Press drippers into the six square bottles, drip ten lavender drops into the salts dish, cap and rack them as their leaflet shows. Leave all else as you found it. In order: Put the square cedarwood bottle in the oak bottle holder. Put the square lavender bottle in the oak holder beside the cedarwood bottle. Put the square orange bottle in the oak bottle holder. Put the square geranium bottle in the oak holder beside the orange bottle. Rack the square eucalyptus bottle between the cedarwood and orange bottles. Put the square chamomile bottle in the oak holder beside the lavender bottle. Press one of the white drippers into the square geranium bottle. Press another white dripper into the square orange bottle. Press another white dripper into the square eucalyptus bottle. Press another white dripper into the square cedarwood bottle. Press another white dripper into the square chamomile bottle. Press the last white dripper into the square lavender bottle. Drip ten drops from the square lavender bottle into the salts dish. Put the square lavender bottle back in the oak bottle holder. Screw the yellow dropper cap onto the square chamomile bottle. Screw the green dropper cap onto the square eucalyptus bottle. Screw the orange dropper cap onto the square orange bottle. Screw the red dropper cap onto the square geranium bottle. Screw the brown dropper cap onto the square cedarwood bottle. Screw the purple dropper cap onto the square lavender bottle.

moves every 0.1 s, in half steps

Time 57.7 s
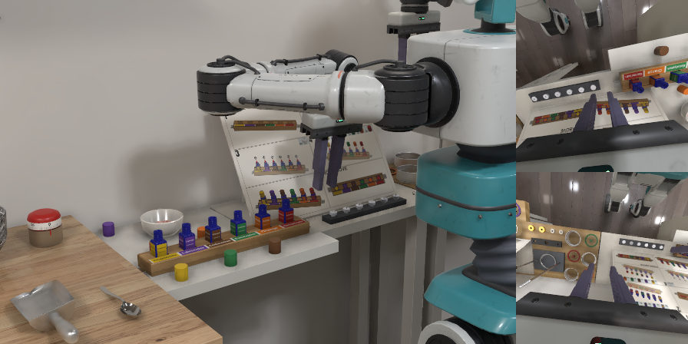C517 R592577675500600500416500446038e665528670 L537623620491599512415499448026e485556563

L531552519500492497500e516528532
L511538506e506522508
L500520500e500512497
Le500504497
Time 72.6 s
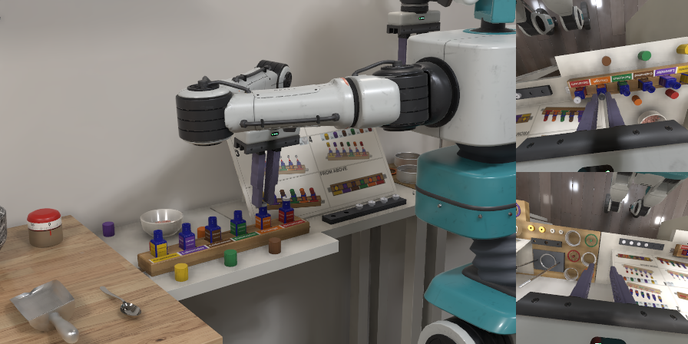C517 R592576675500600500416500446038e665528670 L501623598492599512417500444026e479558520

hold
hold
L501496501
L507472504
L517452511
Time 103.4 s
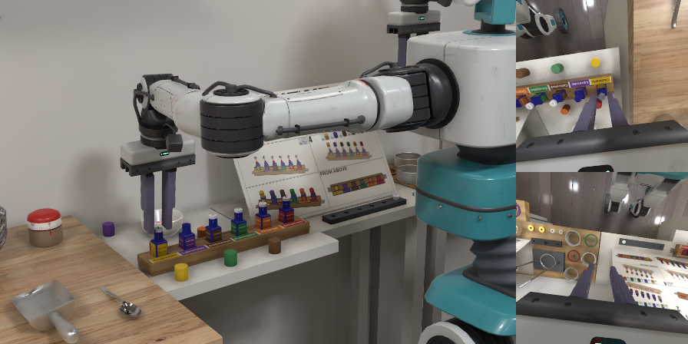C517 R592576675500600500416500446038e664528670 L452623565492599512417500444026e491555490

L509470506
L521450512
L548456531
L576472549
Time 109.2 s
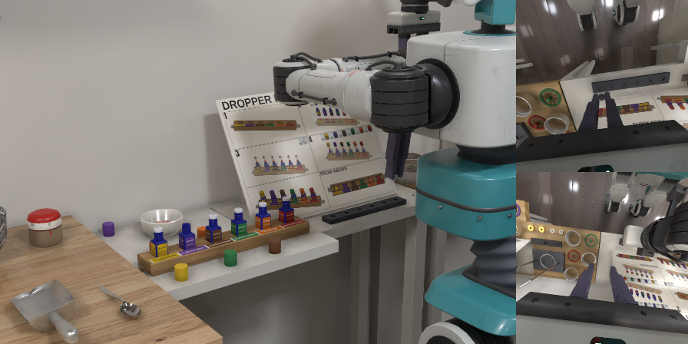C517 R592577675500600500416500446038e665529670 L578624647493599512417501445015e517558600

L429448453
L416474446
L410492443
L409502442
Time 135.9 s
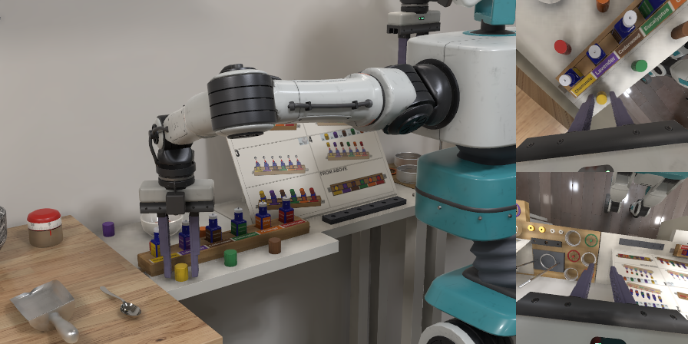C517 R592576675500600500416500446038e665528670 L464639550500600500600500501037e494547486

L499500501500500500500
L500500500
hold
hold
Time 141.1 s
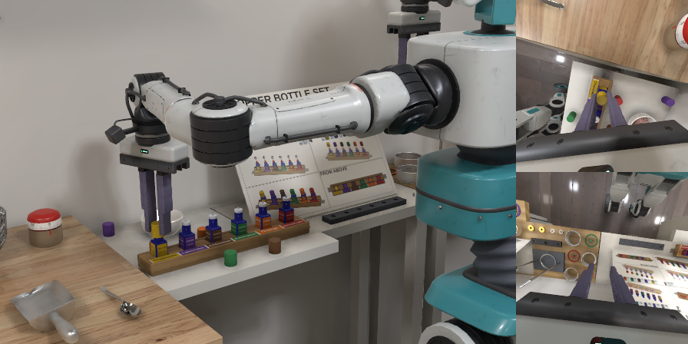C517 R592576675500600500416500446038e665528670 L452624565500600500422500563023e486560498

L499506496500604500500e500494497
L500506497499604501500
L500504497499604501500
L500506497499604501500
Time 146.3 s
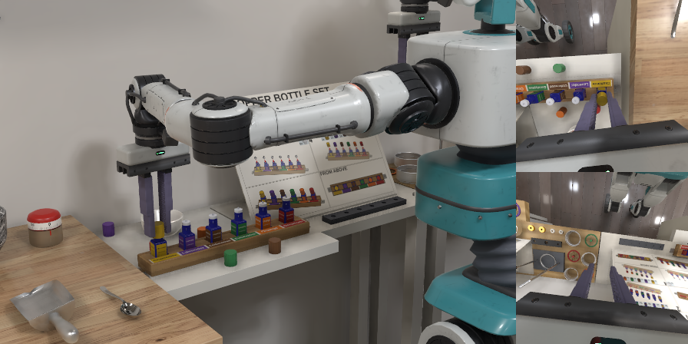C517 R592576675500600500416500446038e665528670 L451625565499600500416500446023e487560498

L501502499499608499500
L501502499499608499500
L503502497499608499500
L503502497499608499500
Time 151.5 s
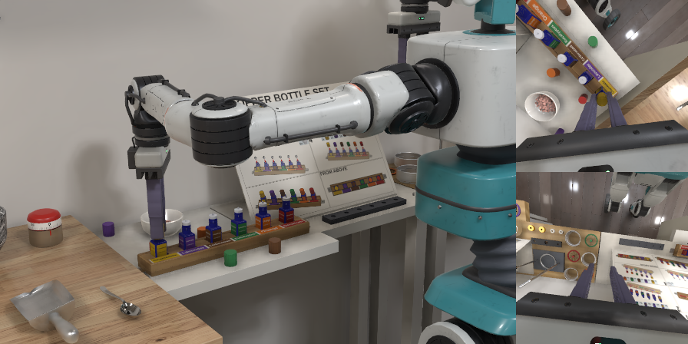C517 R592576675500600500416500446038e665528670 L452625564500600500500500400023e486560498

L500500500500554500500
L500502500500584500500
L500502500499596501500
L500502500500598500500
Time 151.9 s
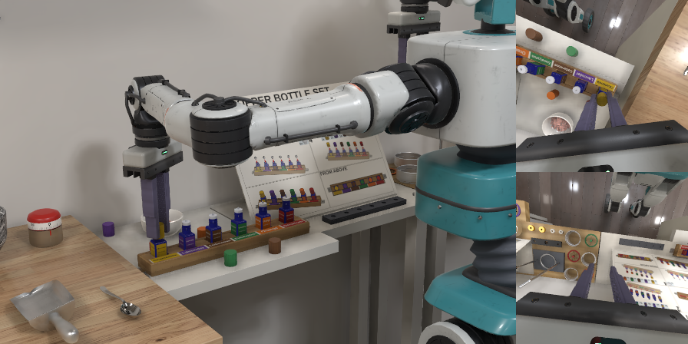C517 R592576675500600500416500446038e665528670 L452625565500600500448500415023e487560498

L500502500500598500500
L500502500500598500500
L500502500499598499500
L500502500499598499500
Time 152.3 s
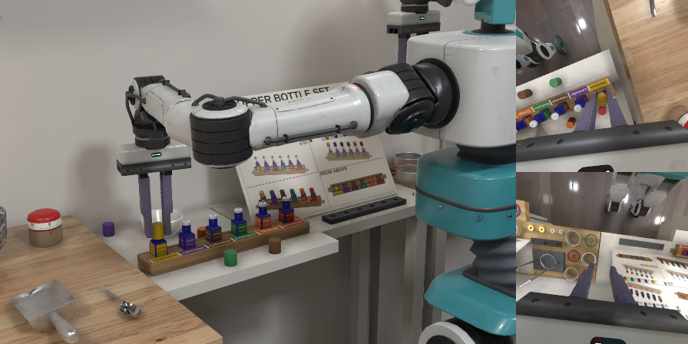C517 R592576675500600500416500446038e665528670 L451625565500600500404500473023e486561498

L503500500500598500500
L503500500500596500500
L501500499499596499500
L501500499499598499500
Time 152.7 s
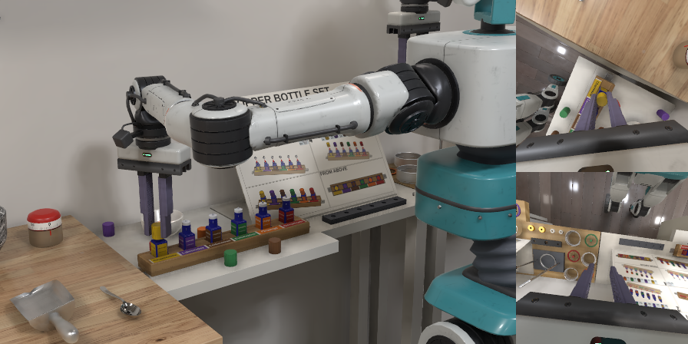C517 R592577675500600500416500446038e665528670 L451625565499600500411499545023e487560498

L501500499499598499500
L501502499499598499500
L501502499499598499500
L503502497499598499500
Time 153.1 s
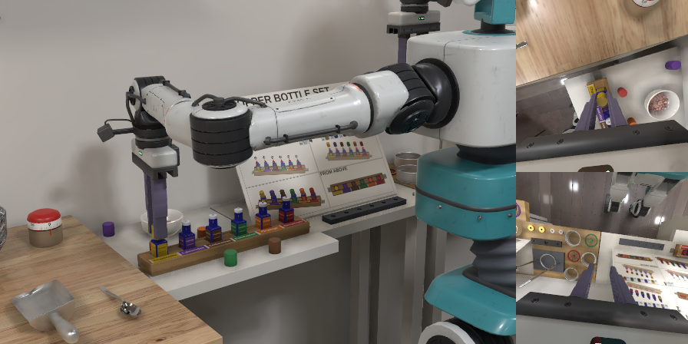C517 R592576675500600500416500446038e665528670 L451625565499600500465499594023e487560498

L503502497499596499500
L503502497497590497500
L501502496497578497500
L501502496499562499500
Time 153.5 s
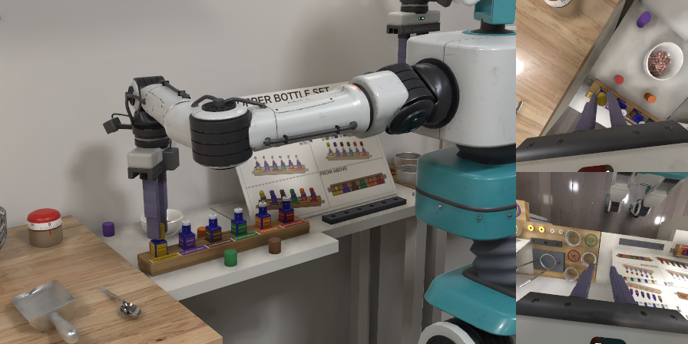C517 R592577675500600500416500446038e665528670 L451625565500600501531500595023e486561498

L503502494499546499500
L501500496497532500500
L500500497497518500500
hold
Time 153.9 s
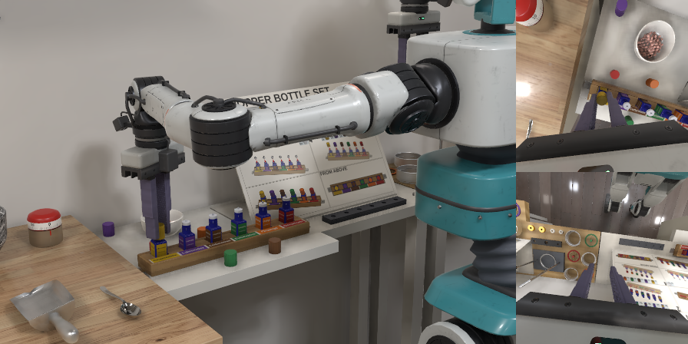C517 R592577675500600500416500446038e665528670 L452625565500600500552500585023e486561498

L500500497500502500500
hold
hold
L500500497499502501515
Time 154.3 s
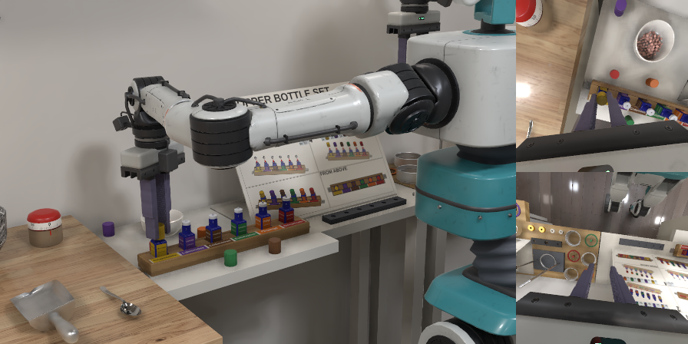C517 R592577675500600500416500446038e665528670 L452625565500600500552500585023e487561498

hold
hold
hold
hold
hold
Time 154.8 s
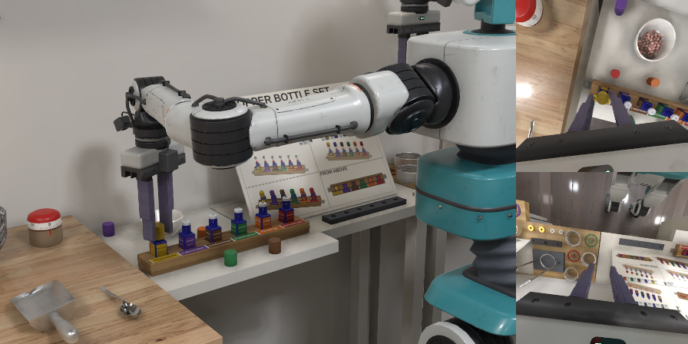C517 R592576675500600500416500446038e665528670 L452625564500600500553500585038e487561498

L501490501500490500500
L504468501500462500500
L514450500500436500500
L530444501500418500500
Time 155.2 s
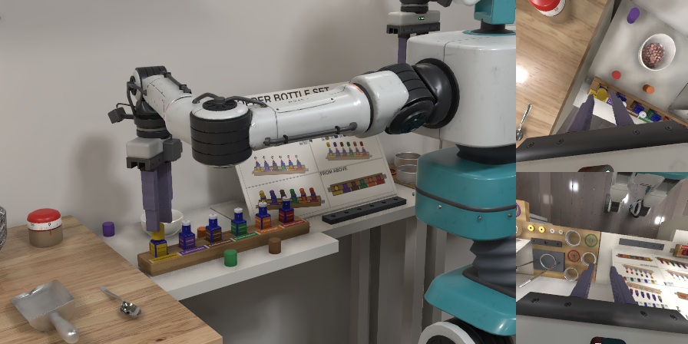C517 R592576675500600500416500446038e665528670 L453619565500600500529500596038e487560498

L547454501500410500500
L564470501500406500500
L576486502501406499500
L583500503501406499500
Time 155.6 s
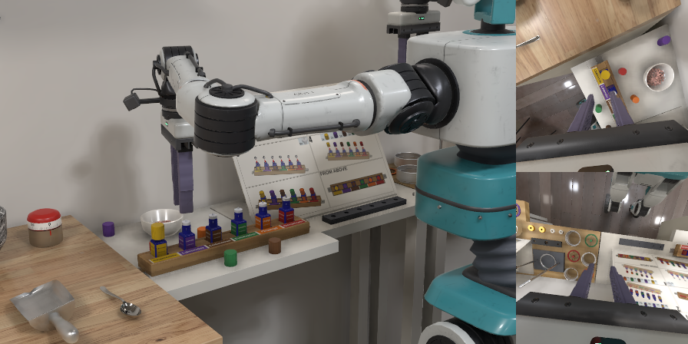C517 R592576675500600500416500446038e665528670 L466612565499600500460500592038e489554494

L582514502500406497500e508484483
L571528502500404497500e506492491
L554540502501404499500e504496493
L540554500501406499500
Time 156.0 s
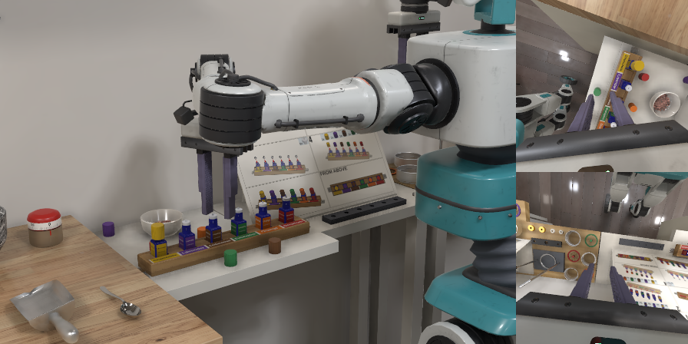C517 R592576675500600500416500446038e665528670 L482618565499600500409499542038e491551491

L528560500500414497500
L514556500500430497500
L504544501500452500500
L501522501500476500500
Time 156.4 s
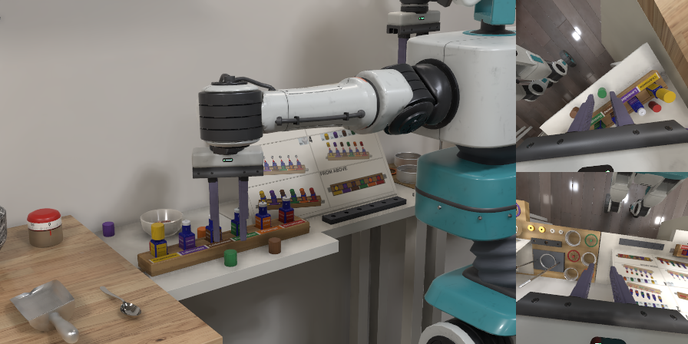C517 R592576675500600500416500446038e665528670 L485629565500600500400500491038e490552491

hold
hold
hold
hold
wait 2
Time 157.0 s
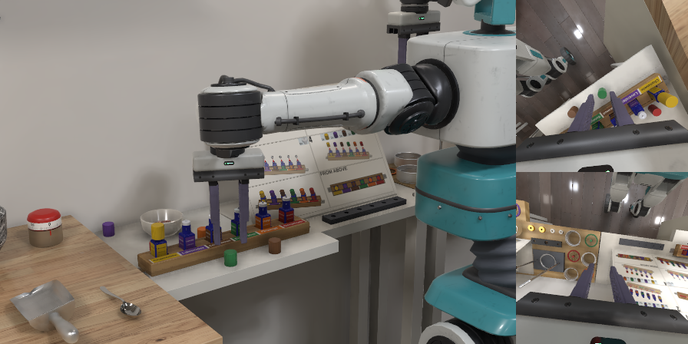C517 R592576675500600500416500446038e665528670 L486630565500600500401500488038e490552491

L500520500
L500540500
L499544501
L499538501
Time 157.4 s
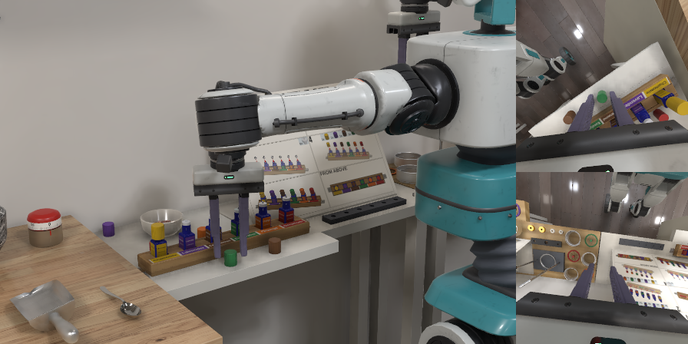C517 R592576675500600500416500446038e665528670 L485638566500600499401500488038e489554492

L500522500501502501500
hold
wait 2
L500500500500500500462
hold
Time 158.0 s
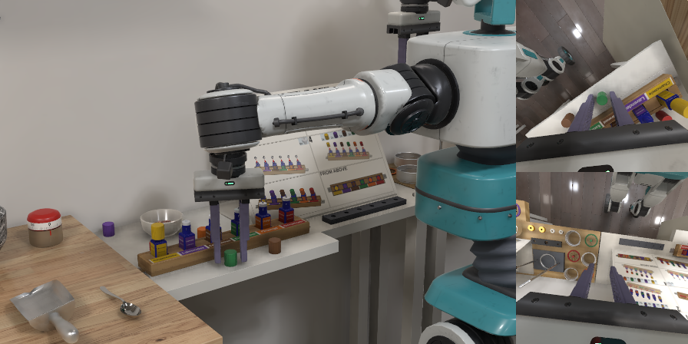C517 R592576675500600500416500446038e665528670 L485639566500600500401500489038e489554492

hold
hold
hold
hold
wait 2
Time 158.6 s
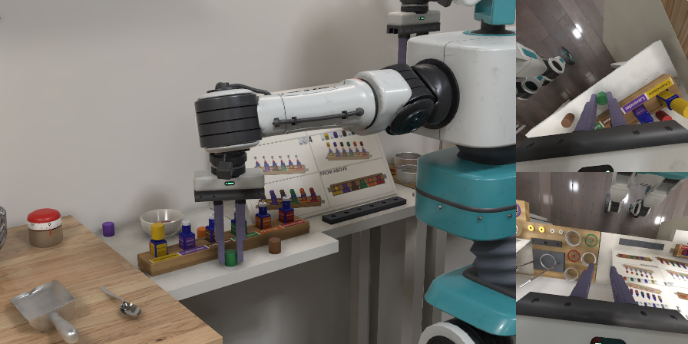C517 R592576675500600500416500446038e665528670 L485639565500600500401500489023e489554492

L500478500
L500452500500496500500
L500426506500486500500
L500414511500472500500
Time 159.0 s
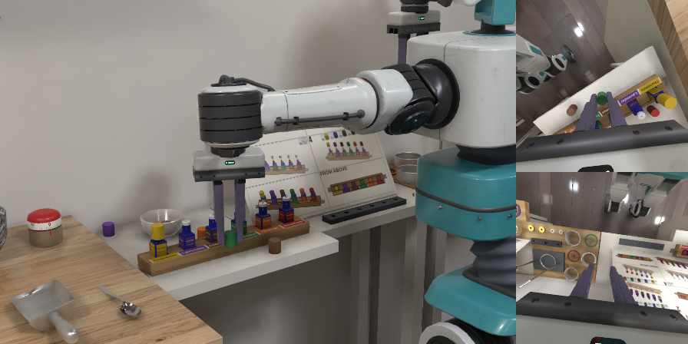C517 R592576675500600500416500446038e665528670 L485627566499600500402499481023e490552491

L503424520499444499500
L506442528500420497500
L505462532500408500500
L505478532500406500500
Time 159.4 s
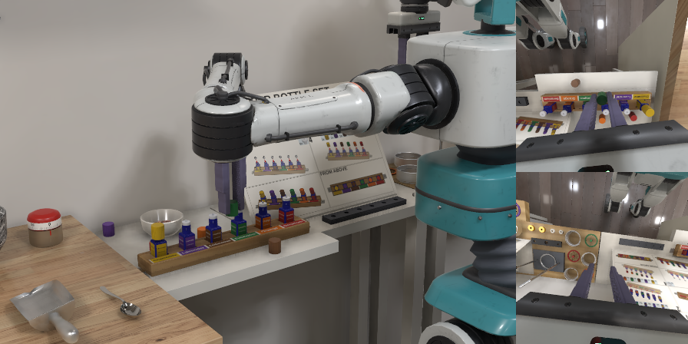C517 R592576675500600500416500446038e665528670 L486616572499600500430500428023e487558497

L503488534500406500500
L503494534500406500500
L505498532500406500500e488526538
L505500532501406499500e491518535
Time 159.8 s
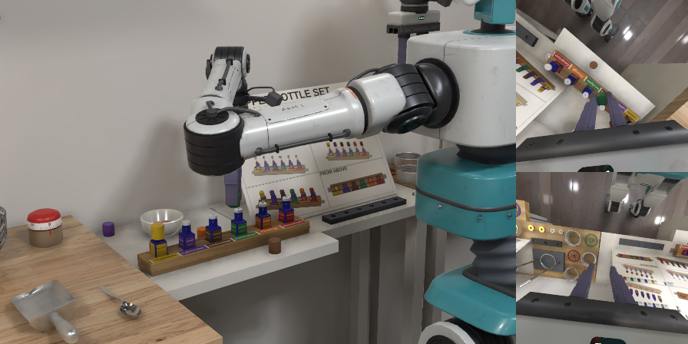C517 R592576675500600500416500446038e665528670 L487614579500600500494500400023e484565506

L505502532503406500500e492516534
L505502532500406500500
L505504532500406500500
L505508532500410500500e493506530
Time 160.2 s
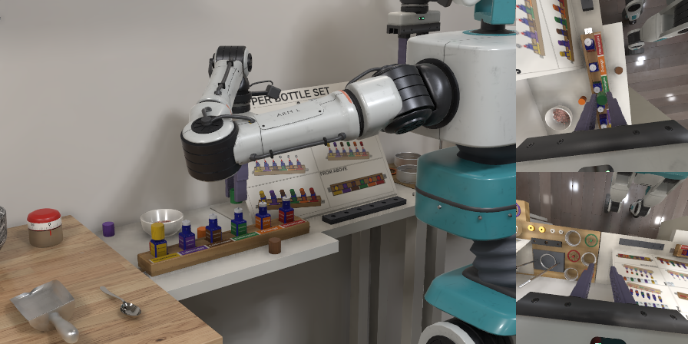C517 R592577675500600500416500446038e665528670 L488615587500600500561500421023e482570515

L503512525501426501500e496500521
L503512517501448501500e499504513
L503510508501472499500
hold
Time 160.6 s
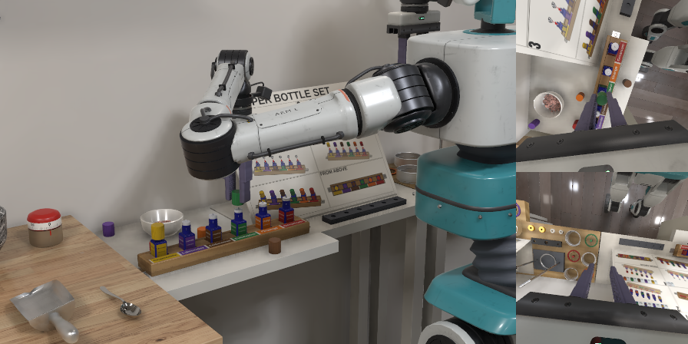C517 R592576675500600500416500446038e665528670 L489617590500600500584500445023e481571518

hold
hold
L500500500
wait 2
L500514500499498501500
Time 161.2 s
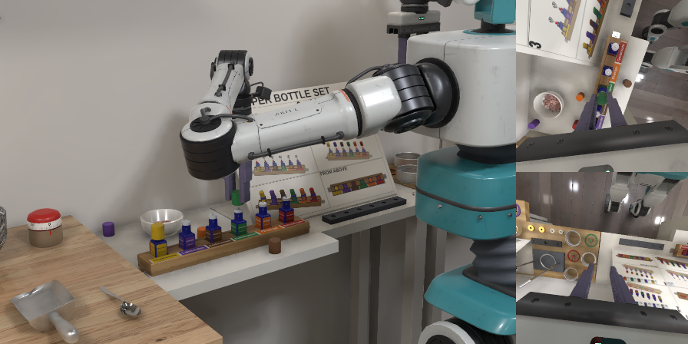C517 R592576675500600500416500446038e665528670 L489618590500600500584500445023e481571518

L500526500
L500530500
L499526499
L499516499
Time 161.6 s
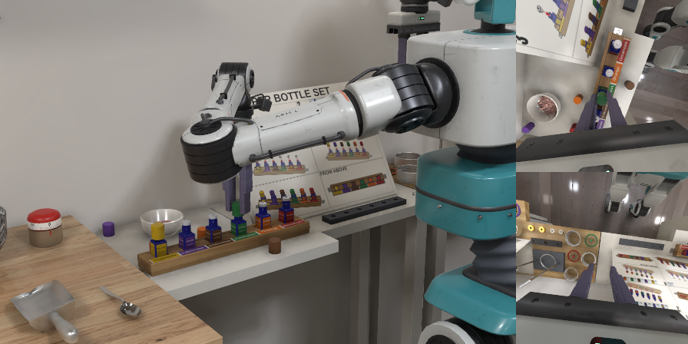C517 R592576675500600500416500446038e665528670 L489623590500600500584500446023e482572517

hold
hold
L500504500500542500500
L500504500500586500500
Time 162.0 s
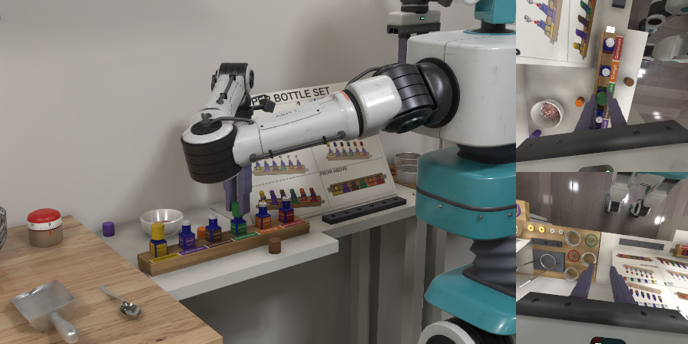C517 R592576675500600500416500446038e665528670 L489623590500600500577500436023e482572517

L500504500500602500500
L500504500500604500500
L500504500500604500500
L500504500499604501500
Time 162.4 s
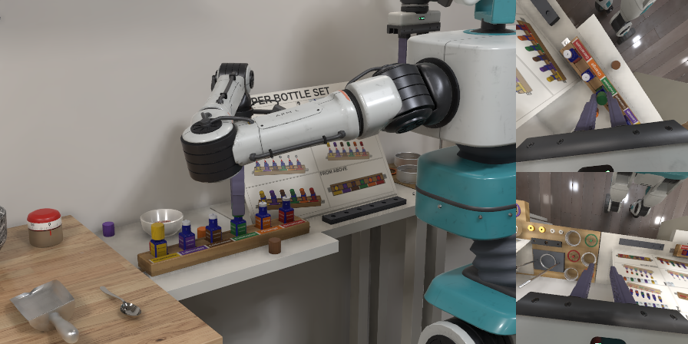C517 R592576675500600500416500446038e665528670 L489624590500600500500500400023e482572517

L500504500499604501500
L500504500500604500500
L500504500499604499500
L500504500499604499500
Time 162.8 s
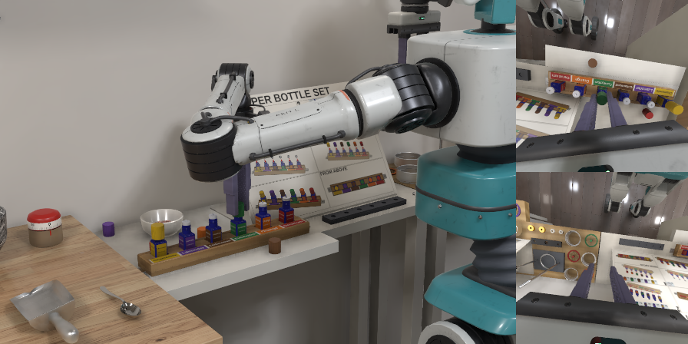C517 R592576675500600500416500446038e665528670 L489624590500600500429500429023e482571517

L500504500500604500500e499492499
L501504499500602500500
L501504499500602500500
L500504500500604500500
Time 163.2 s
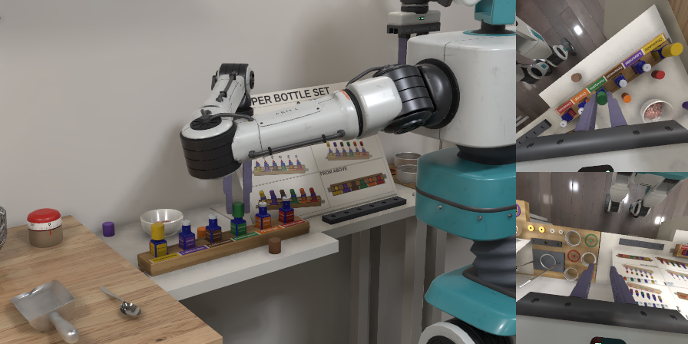C517 R592576675500600500416500446038e665528670 L489624590500600500400500499023e481570516

L500504500499604501500
L500504500499604501500
L500504500499604499500
L499504499499604499500
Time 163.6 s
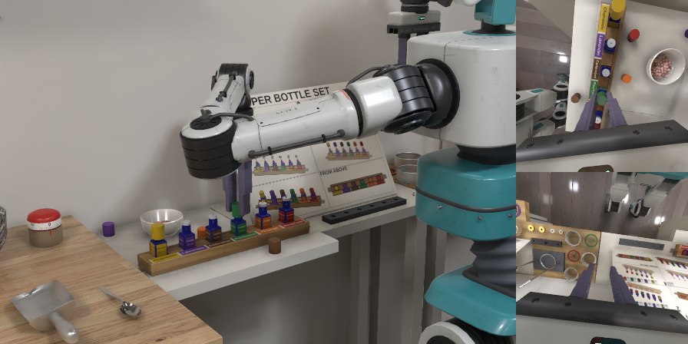C517 R592576675500600500416500446038e665528670 L489624590500600500428500570023e481570517

L501504499500604500500
L501504499500604500500
L500504500499604501500
L500504500499604501500e499492499
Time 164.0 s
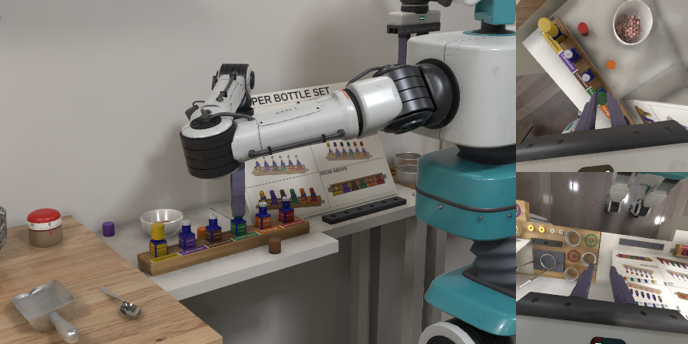C517 R592576675500600500416500446038e665528670 L489624590500600500489500599023e481570517

L499504499500604500500
L499504499499604499500
L499504499500604500500
L500504500499604501500
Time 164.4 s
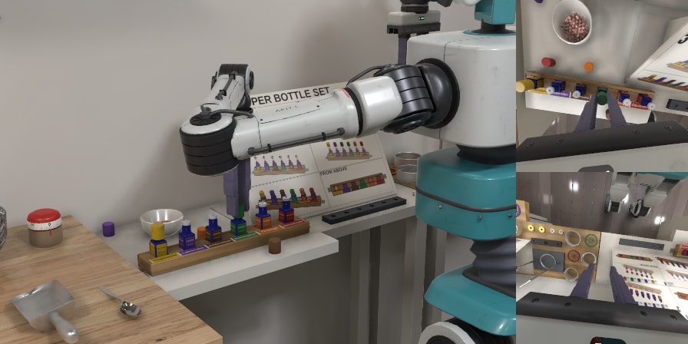C517 R592576675500600500416500446038e665528670 L489624590500600500569500572023e481569516

L500504500499604501500
L500504500500596500500
L499504499500560500500
L500504500500522500500
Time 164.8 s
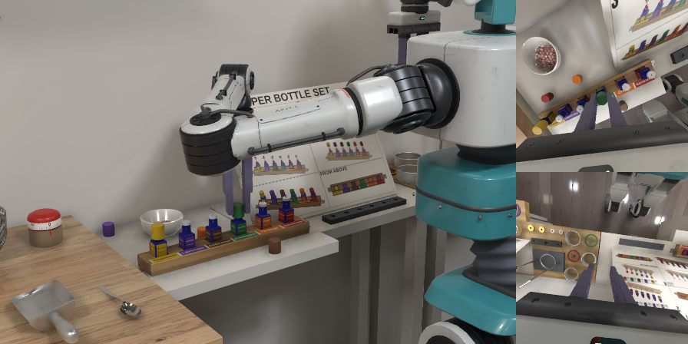C517 R592576675500600500416500446038e665528670 L489624590500600500597500526023e481569516

hold
hold
L500500500
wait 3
L500500500500500500510
L500500500500500500508
hold
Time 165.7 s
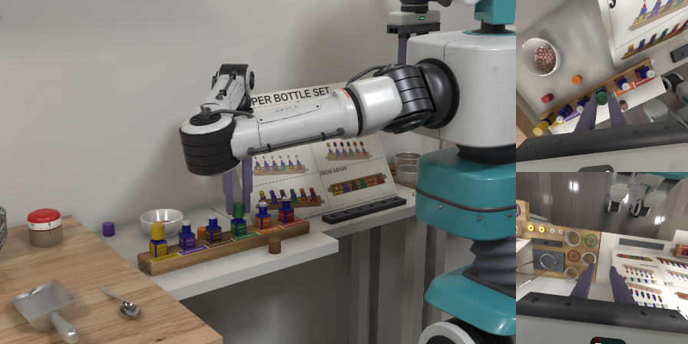C517 R592576675500600500416500446038e665528670 L489624590500600500597500524024e481569516

hold
L500500500500496500500
L500502500500464500500
L500504500500420500500
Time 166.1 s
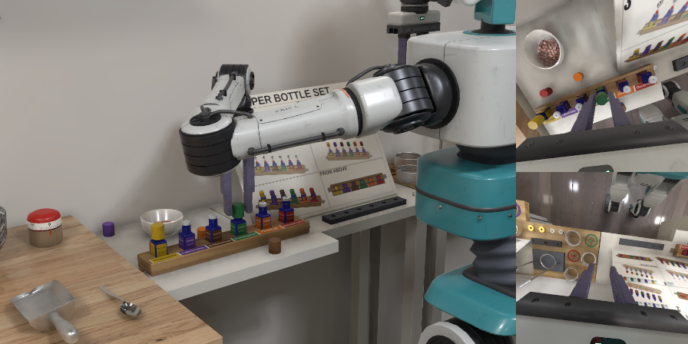C517 R592576675500600500416500446038e665528670 L489624590500600500594500535031e481569516

L500504500500398500500
L500502500500394500500
L500500500500392500500
L500498500500392500500
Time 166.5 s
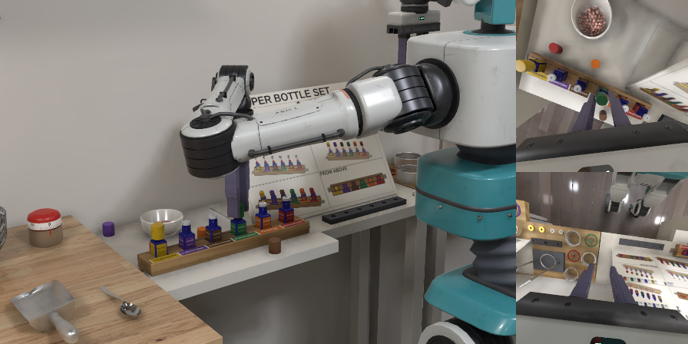C517 R592576675500600500416500446038e665528670 L489625590500600500540500591031e481570516

L500500500500392500500
L500500500500392500500
L500500500500392500500
L500500500500394500500
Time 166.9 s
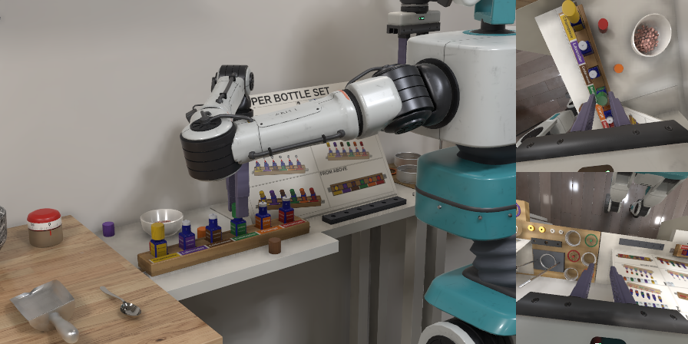C517 R592576675500600500416500446038e665528670 L489624590500600500460500592031e482571516

L500500500500394500500e500498500
L500500500500392500500
L500500500500392500500
L500500500500392500500
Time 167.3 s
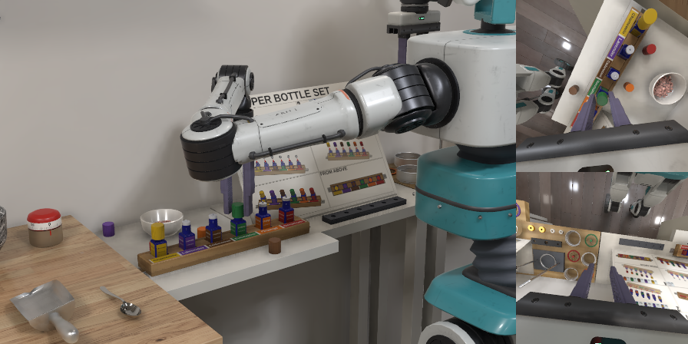C517 R592576675500600500416500446038e665528670 L489624590500600500403500524031e482571516

L500500500500392500500
L500500500500394500500
L500500500500394500500
L500500500500396500500e499496501
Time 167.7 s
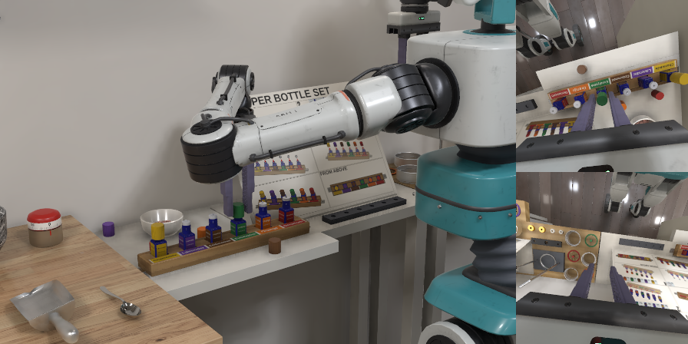C517 R592577675500600500416500446038e665528670 L489624590500600500416500446031e482572517

L500500500500428500500
L500500500500472500500
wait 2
L500500500500500500469
hold
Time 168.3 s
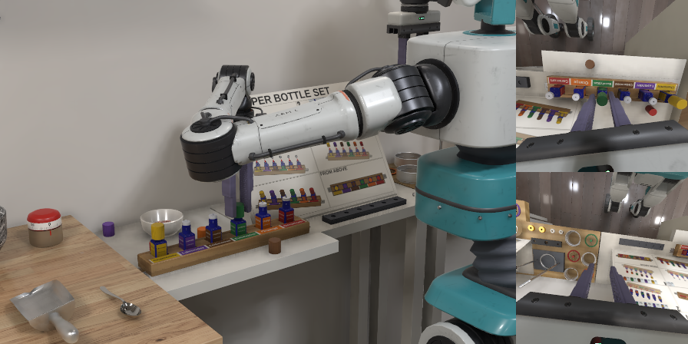C517 R592576675500600500416500446038e665528670 L489625590500600500430500429031e482571517

hold
hold
hold
hold
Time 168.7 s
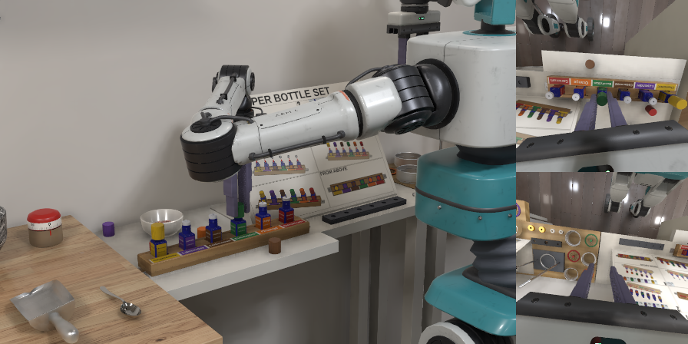C517 R592576675500600500416500446038e665528670 L489625590500600500430500429023e482571517

L500500500500504500500
L500500500500538500500
L500500500500580500500
L500500500500602500500
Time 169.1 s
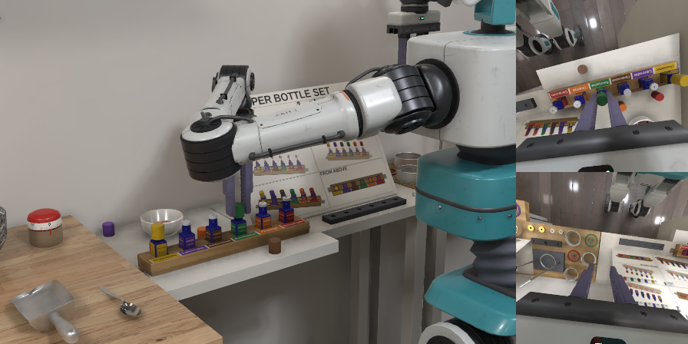C517 R592576675500600500416500446038e665528670 L489625590500600500408500462023e482571516

L500500500500606500500
L500500500500608500500
L500500500500608500500
L500500500500608500500
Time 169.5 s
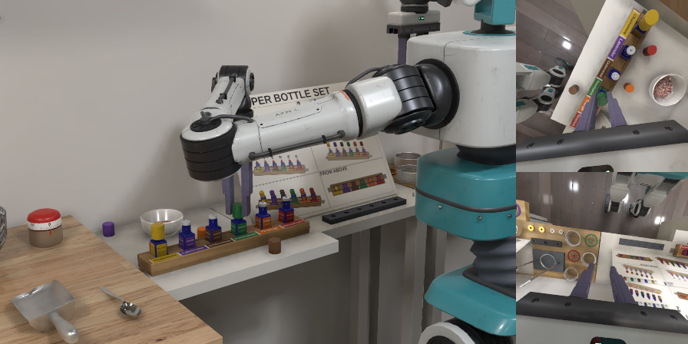C517 R592576675500600500416500446038e665528670 L489625590500600500409500542023e482571516

L500500500500608500500
L500500500499608501500
L500500500499608501500
L500500500500608500500
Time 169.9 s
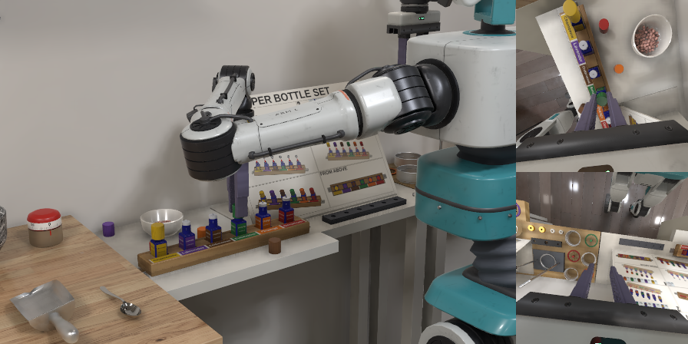C517 R592576675500600500416500446038e665528670 L489625590499600500459500591023e481571517

L500500500500608500500
L500500500500608500500e499488499
L500500500499608499500
L500500500499608499500
